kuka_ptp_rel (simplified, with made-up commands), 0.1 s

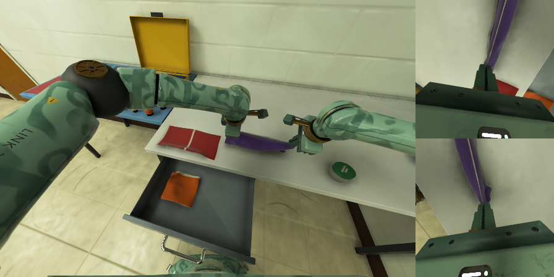R joints 90 69 -90 122 83 -85 7, 506 -321 898, 43 -5 -90, 87 -23 43, 2. L joints 108 -5 -111 75 97 -66 -1, 568 -111 900, 39 -19 -90, -87 23 -43, 3. Torso joints 269. Base. Head 0 49. Camera 173 0 1301, 66 0 -75, 0 -100 0

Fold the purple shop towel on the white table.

R: PTP_REL {A1 -1.20, A2 0.54, A3 -0.50, A4 1.77, A5 -3.17, A6 0.39, A7 1.82}
R: GRIP(1.8)
L: PTP_REL {A1 0.18, A2 0.22, A3 -1.09, A4 2.39, A5 -2.83, A6 0.41, A7 3.32}
L: GRIP(1.2)
